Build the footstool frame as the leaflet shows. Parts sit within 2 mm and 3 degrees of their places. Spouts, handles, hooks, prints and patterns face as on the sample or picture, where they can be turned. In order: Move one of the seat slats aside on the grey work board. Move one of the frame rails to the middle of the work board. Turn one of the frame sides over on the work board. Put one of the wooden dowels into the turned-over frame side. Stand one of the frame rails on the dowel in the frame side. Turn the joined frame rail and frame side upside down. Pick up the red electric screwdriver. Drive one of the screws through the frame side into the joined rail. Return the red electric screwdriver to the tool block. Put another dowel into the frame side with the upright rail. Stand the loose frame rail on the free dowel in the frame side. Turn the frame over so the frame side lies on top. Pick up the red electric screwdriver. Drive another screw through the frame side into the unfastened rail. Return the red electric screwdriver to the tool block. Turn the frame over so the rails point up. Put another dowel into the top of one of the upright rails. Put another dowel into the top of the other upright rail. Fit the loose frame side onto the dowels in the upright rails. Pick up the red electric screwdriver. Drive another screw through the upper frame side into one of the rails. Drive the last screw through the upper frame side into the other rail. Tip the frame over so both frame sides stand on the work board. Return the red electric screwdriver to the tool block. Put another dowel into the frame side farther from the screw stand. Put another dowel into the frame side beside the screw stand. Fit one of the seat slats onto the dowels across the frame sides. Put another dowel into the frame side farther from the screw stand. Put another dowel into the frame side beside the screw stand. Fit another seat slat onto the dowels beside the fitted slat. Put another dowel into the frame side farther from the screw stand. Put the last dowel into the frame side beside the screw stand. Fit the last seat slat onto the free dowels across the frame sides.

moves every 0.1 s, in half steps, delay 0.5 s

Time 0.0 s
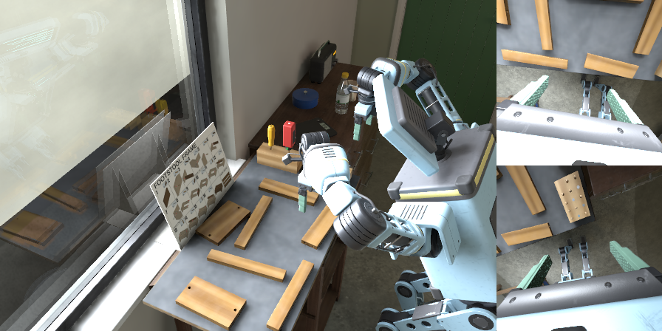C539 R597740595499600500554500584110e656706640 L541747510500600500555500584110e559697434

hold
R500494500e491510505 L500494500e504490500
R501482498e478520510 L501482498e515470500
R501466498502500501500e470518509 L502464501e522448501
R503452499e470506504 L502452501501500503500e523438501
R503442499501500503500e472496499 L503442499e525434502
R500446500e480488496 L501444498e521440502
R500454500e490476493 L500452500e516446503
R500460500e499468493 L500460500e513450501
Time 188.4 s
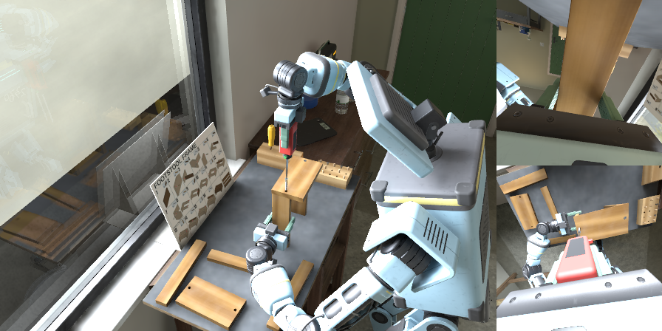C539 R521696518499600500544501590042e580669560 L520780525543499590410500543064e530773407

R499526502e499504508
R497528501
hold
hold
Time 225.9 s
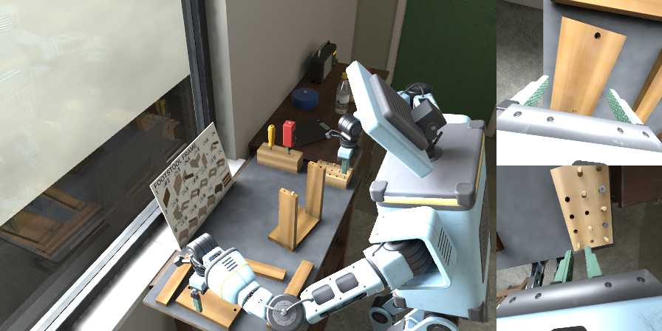C539 R585790597500600500544500590022e656724627 L458799458500600500547500588110e515749407

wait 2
L498516499505502498500
L498530499511504496500
L501534498509504495500
L500526500
L501514503
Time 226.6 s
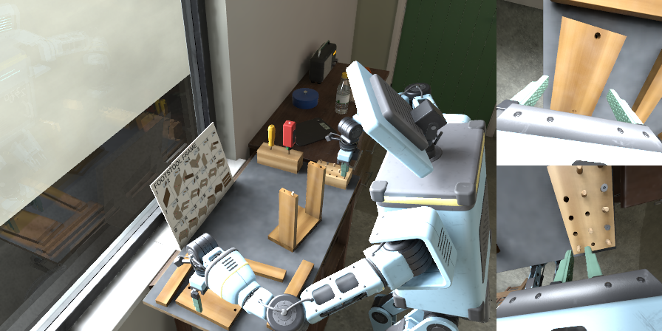C539 R585792597500600500544500590022e655725627 L458799458500600500547500588110e515749407

L503508503
L503502503
L503502503
R501508498 L501502503497500503500
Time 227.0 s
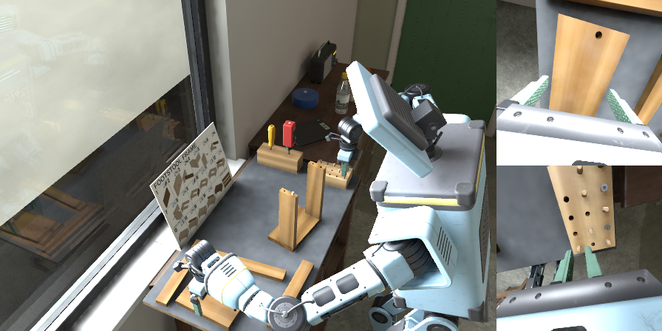C539 R585792597500600500544500590022e655725627 L458804457503600505549494587110e516751407

R499516497 L501506503494500504500
R498520499 L501512503494500504500
R500518500 L501518503495500502500
R500516500 L500516500
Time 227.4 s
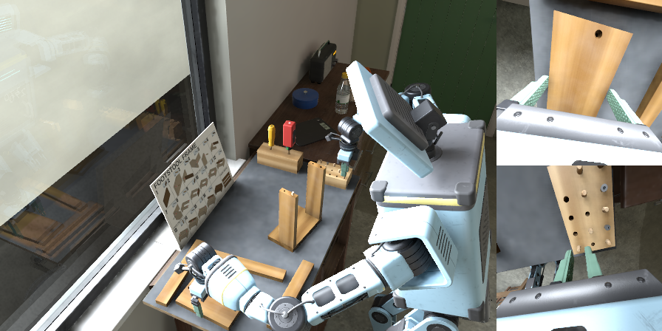C539 R585792597500600500544500590022e655725627 L458806458503600505549494587110e516752407

R500512500 L500508500
hold
hold
R500500500500500500478 L500500500500500500490
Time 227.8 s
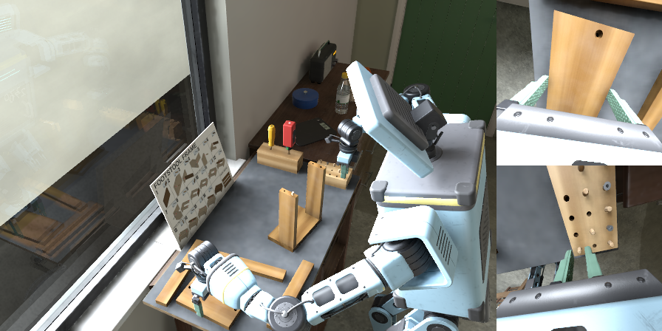C539 R585795596500600500544500590022e655726627 L458807459500600502549498587110e516752408

L500500500500500500490
L500500500500500500490
hold
hold
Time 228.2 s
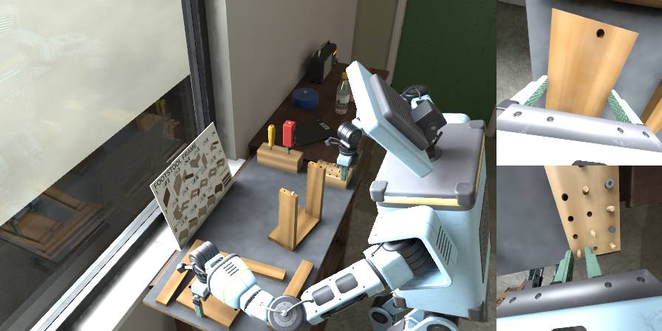C539 R585797596500600500544500590022e654726627 L458809459500600501549499587110e516753408

hold
R500488500
R500474500
R498452499
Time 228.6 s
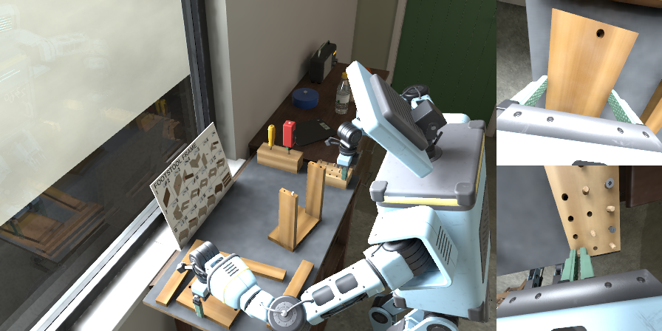C539 R585797596500600500544500590006e654726627 L458809459500600501549499587109e516753408

R497430497
R494412489
R487402479
R476402465e456470505
R467408455e437466503
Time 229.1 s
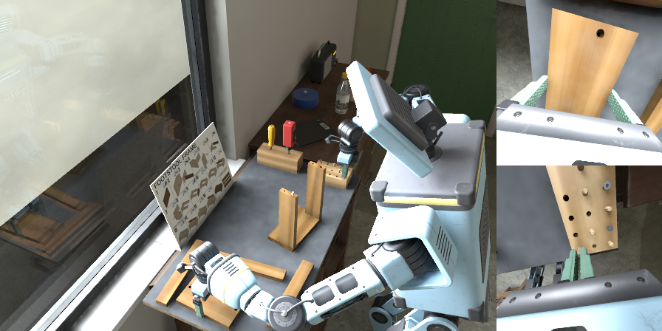C539 R585793596500600500544500590006e655726627 L458809459500600501549499587109e516753408

R461416444
R455422437
R452430431
R449434427
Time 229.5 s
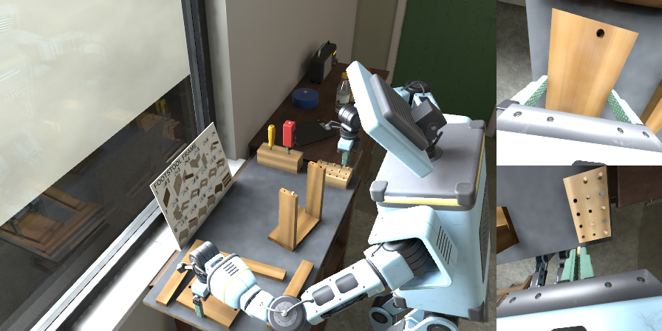C539 R583774593499600500544500590006e654721627 L458809459500600501549499587109e516753408

R448438425e403456473
R448440425
R446444424
R446450424
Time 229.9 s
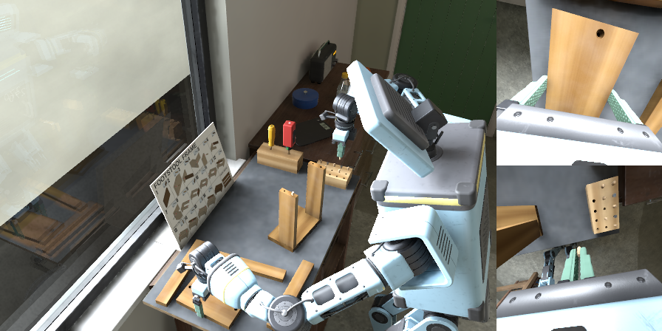C539 R574756580500600500544500590006e638714627 L458809459500600501549499587109e517753409

R451464428
R458478440501500503500
R474498460
R488512482
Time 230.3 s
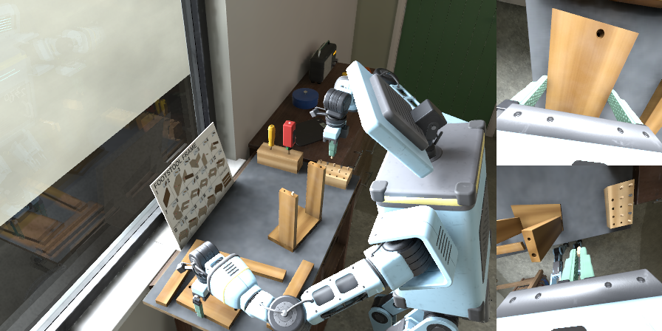C539 R563742564500600500544500590006e616706621 L458809459500600501549499587109e516753408

R497512497
hold
hold
hold
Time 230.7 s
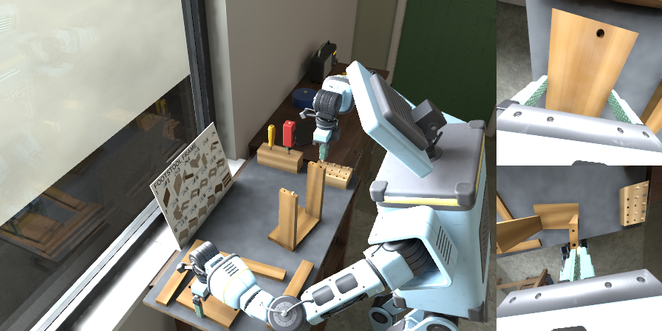C539 R553735549499600501544500590006e599699611 L458809459500600501549499587109e517753408

R500502500
hold
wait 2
R500504500
R500508500
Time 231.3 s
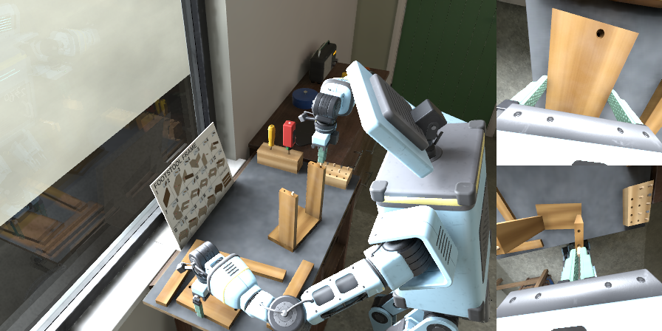C539 R553737548499600501544500590006e597700609 L458809459500600501549499587109e517753408

R500512500
R500514500
R500516500
R500516500
R500518500e500502500
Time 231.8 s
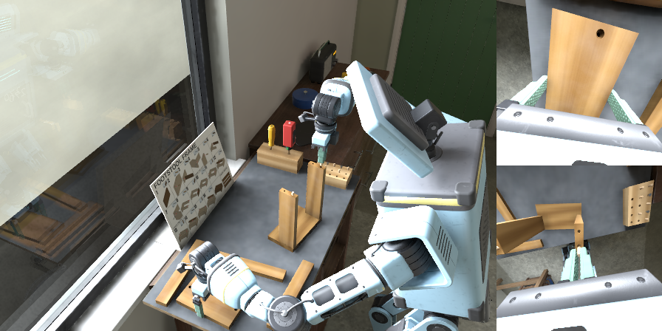C539 R553737548499600501544500590006e597700610 L458809459500600501549499587109e517753408

R500522500
R500522500
R500526500
R500528500
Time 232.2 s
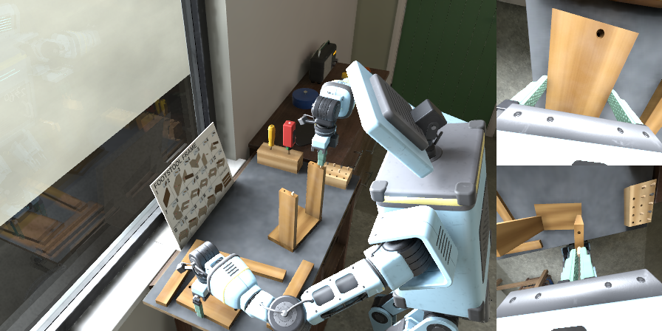C539 R553740548499600500544500590006e597701610 L458809459500600501549499587109e517753408

R500530500
hold
R502526501
hold
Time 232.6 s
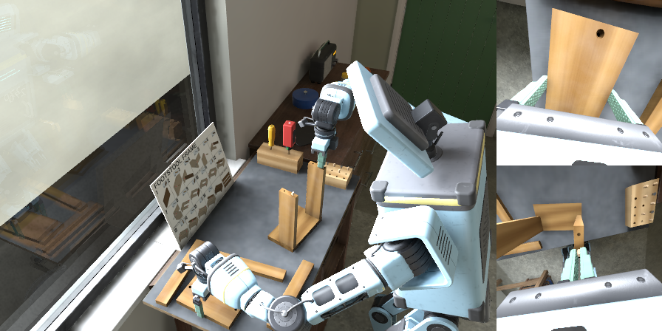C539 R553743548499600500544500590006e597702610 L458809459500600501549499587109e516753408

hold
R502512501
R502502501501500498516
R502500501
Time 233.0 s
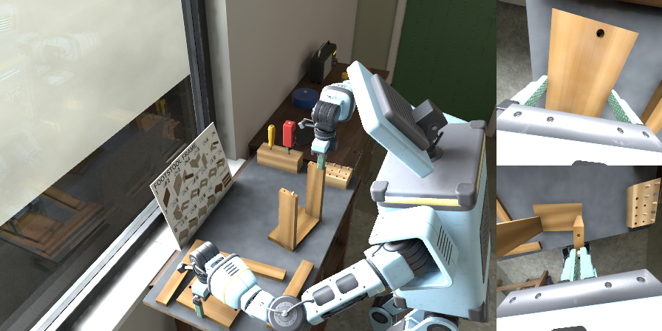C539 R552744548498600500544500590006e597703610 L459809459500600501549499587109e517753408

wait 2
R498498499
R498490499 L500490500
R499480502 L500478500
R498468506 L505454504500504500500
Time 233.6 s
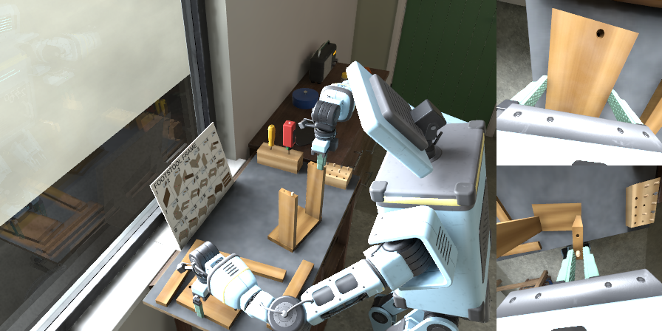C539 R553744548499600501544500590022e597703611 L458809459500600501549499587109e516753408

R490462513498500499500 L513434510500510500500
R475472533 L527424518500522500500
R459486554498500499540 L538420528500534500500
R448500569499500497540e512496507 L546422535500540500500
